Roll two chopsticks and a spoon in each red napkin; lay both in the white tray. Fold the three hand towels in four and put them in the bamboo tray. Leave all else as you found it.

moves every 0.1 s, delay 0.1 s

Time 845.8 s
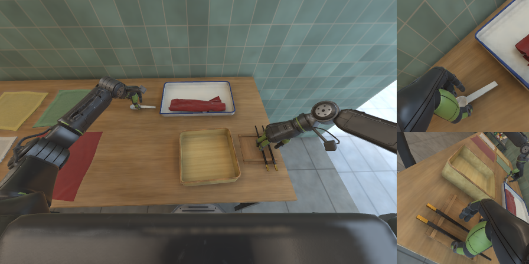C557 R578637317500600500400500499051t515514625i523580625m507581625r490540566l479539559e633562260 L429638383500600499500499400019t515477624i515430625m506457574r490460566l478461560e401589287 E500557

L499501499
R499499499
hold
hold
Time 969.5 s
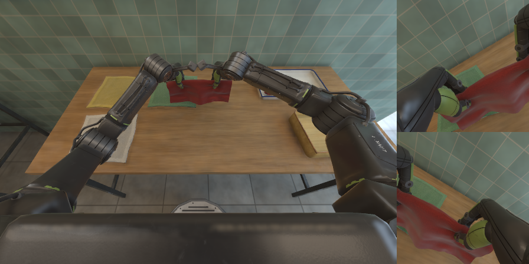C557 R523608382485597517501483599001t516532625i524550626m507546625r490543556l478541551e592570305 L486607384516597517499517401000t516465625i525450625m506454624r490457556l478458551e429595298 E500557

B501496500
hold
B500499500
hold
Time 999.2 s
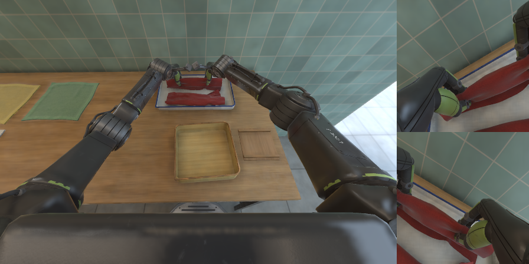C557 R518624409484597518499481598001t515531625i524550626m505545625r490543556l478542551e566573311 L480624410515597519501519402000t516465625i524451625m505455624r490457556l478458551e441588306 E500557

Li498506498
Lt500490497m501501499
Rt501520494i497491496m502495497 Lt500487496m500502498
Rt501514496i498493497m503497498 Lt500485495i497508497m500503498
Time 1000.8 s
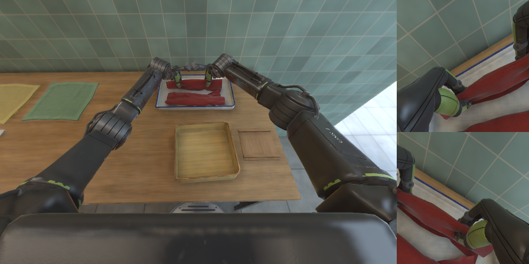C557 R518626406485598511499488599001t516533625i525551626m505546625r490543556l478542551e565572312 L480626407515598511501511401000t516465625i525450626m506454624r490457556l478458551e442587306 E500557

R501504496498500500500t500514496m500496498 L500503496498500500500t500484495i496509497m499505498
R500504497t500512497 L500504497t500482494i496510496m500506497
R500503497499500500500t500513496 L500503497499500500500t501480493i496511496m500506497
Rt500512497 L500501498
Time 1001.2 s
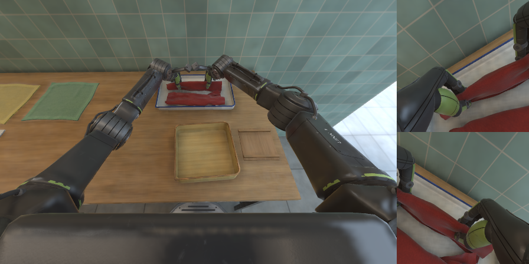C557 R518628405485598509499490600001t516533625i525551626m506546625r490543556l478542551e565573311 L480628406515598510501509400000t516465625i524450626m507454624r490457556l478458551e442587306 E500557

L500500498
Lt500482494i497509496m498505497
Lt500480493i497510496m498506497
hold
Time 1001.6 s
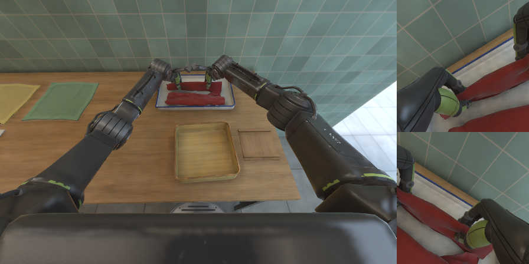C557 R518628405485598509499491600001t516533625i525551626m506546625r490543556l478542551e564573312 L480628406515598509501509400000t516465625i524451625m506454624r490457556l478458551e442587306 E500557

Rt500511497i498494498m500498499r500500501 L500500499t501482493i497509496m500505497
R501499499t500502499i500503501m501508501r500499502l500500501 Lt500493497i500498500m501493500r500502502l500501501
Rt499490499i501518501m501523501r500498506l500499503 Lt499510500i501482502m501477502r501504505l501501503
R500499499t499483499i500523500m500526500r500498507l501498507 L500499500t498521500i500473500m500473501r500502508l501502507
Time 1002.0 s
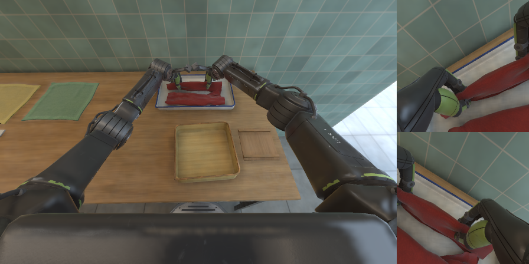C557 R518629405485598509499491600005t516533625i525554627m507551626r490542558l478541552e564573312 L480628406515598509501509400000t517463624i525448626m506450624r490458557l478459552e442587306 E500557

Rt500483499i500521498m499522499l501498506 Lt499522501i500479500m500476501r500501507l501502507
R500498499t500490500i498512498r500499503 L500499499t499517500i498487499m500486500l500501504
R500498500r500500502l500500502 L500500499t500512500i499495499m500494500r500500502l500500502
Rt500499500i499502500m500502500l500500501
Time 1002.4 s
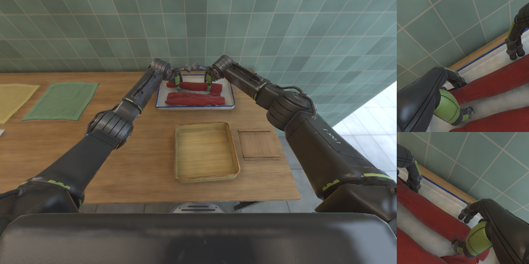C557 R518629406485598509499491600047t515515624i524577625m506577625r490540565l479539559e564573312 L480628407515598509501509400046t515483624i524423626m506422625r490460565l479461559e443586306 E500557

R500499499r500500501 L500500499t500507500
R500499499
R500499499 L500501499t499504500
L500501500t499502500
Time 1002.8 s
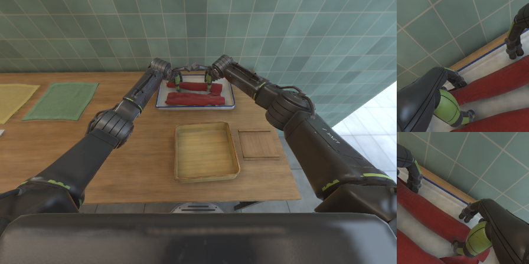C557 R518629406485598509499491600048t515515624i524579625m506578625r490540566l479539559e563573312 L480628407515598509501509400052t515489624i524422625m506421625r490460566l479461559e443586307 E500557

R500498499 L499501499500500500500t500501500
R500499500 L499501499t500499500
R500499500
L500501500t499497501
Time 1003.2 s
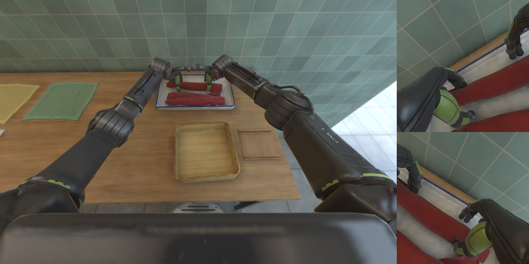C557 R518629407485598509499491600048t515515624i524579625m506578625r490540566l479539559e563573312 L480628408515598508501508400053t515489624i524422625m506421625r490460566l479461559e444585307 E500557

hold
R501499500 Lt499495501
R500499500499499500500 L499501500t500494500
Lt500493500
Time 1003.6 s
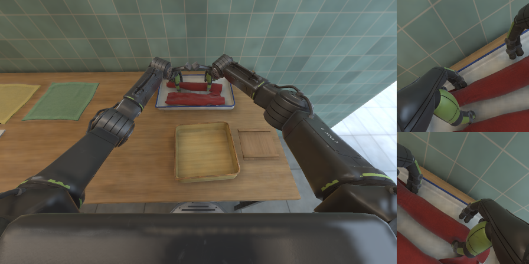C557 R518629407485598509499491600048t515515624i524579625m506578625r490540566l479539559e562573312 L480627408515598508501508400052t515489625i524422625m506421625r490460566l479461559e444585308 E500557

R500499499500500500500
Lt499495499
Lt499495499
R500497498 L500499499
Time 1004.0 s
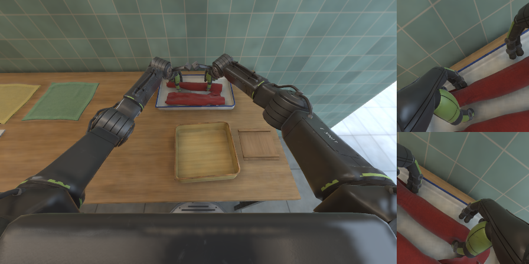C557 R518629407485599508499492600048t515515624i524579625m506578625r490540566l479539559e561572312 L480628408515598508501508400048t515484624i524422625m506421625r490460566l479461559e444585308 E500557

R500491497 L500493498
R501485496 L500487497t500499500
R501482495 L500482497t501502500
R501481495 L500480497t501503500
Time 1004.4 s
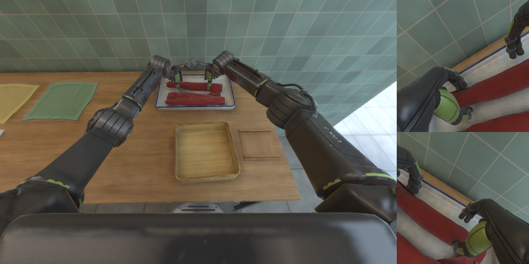C557 R518625406485599508499492600048t515515624i524579626m506578625r490540566l479539559e564571312 L480625407515598508501508400045t514482624i524422625m506421625r490460566l479461559e443585307 E500557

R500480496 L500479498
R501480496 L500479497
R501480495 L500480496
R502481494e507490502 L499481494
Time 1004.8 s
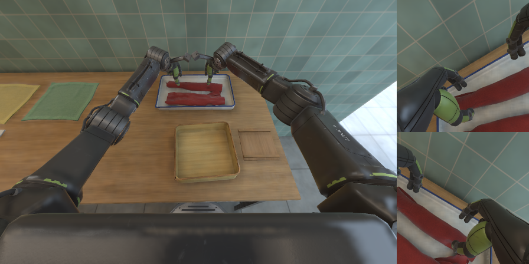C557 R518617405485599508499492600048t515515624i524579626m506578625r490540566l479539559e567569312 L480616407515598509501509400048t515484624i524422625m506421625r490460566l479461559e441583308 E500557

R503481492500500499500 L498481492
R504481490 L497481491499500501500
R506481489500501499500 L496481489499500502500e491495501
R507483488500501498500 L495481488500500502500e488496500
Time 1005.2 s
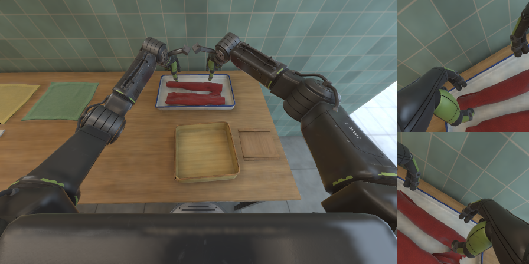C557 R520607401486599508499492600048t515515624i524579626m506578625r490540566l479539559e574564312 L479607403514599508501508400048t515484624i524422625m506421625r490460566l479461559e437582308 E500557

R507484486 L494483486500500502500
R507485485499500498500 L494484485500500502500
R508486485499500497500 L494486485499500503500
R508488485 L493487485499500503500
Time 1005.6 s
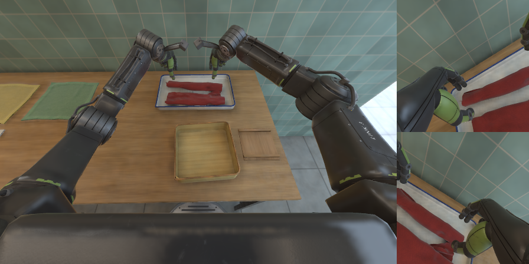C557 R522602396489599508499492600048t515515624i524579626m506578625r490540566l479539559e579562312 L476601398511599508501508400048t515484624i524422625m506421625r490460566l479461559e433582307 E500557

R509490485500501498500 L493489485500500502500
R507491487499501498500 L494491487500500502500
R503494492499500498500
R501498497 L499498498
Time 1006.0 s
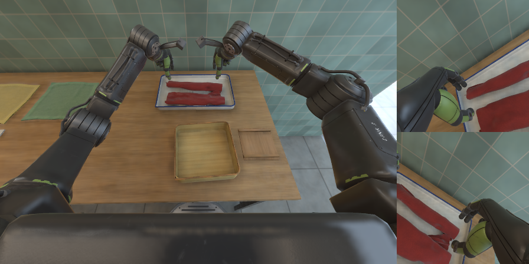C557 R526598390493599507500493600048t515515624i524579626m506578625r490540566l479539559e585560310 L473597392507599508500508400048t515484624i524422625m506421625r490460566l479461559e428582306 E500557

L500500499499500500500
L500499499
hold
hold
hold
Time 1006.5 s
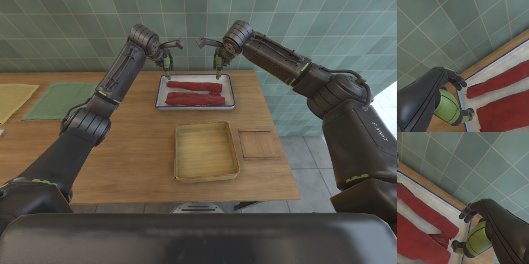C557 R526598390493600507500493600048t515515624i524579626m506578625r490540566l479539559e585560310 L473597392507599507500507400048t515484624i524422625m506421625r490460566l479461559e428582306 E500557

L500498498
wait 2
R499503498500500501500t500498500i500502500m500503500 L502504498t500503500i500497500m500498500
R497508496t500489500i500511500m500512500 L503508496499500499500t500515500i500485500m500486500
R497511496499501501500t500489500 L504511495499501499500t500516500i500484500m500485500
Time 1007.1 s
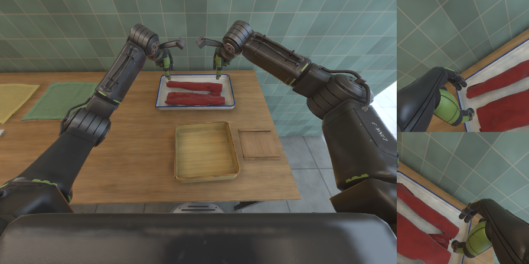C557 R526599390492599507500493600049t515515624i524579626m506579625r490540566l479539559e585561310 L473598392507599507500507400049t515485624i524421625m506421625r490460566l479461559e428583306 E500557

R497512495499501501500 L504511495499501499500
R496512495499501502500 L504512495499501498500i500497500
R496512495499500502500e500503499 L504512495
R496513495499500502500e498504500 L504513495499500498500
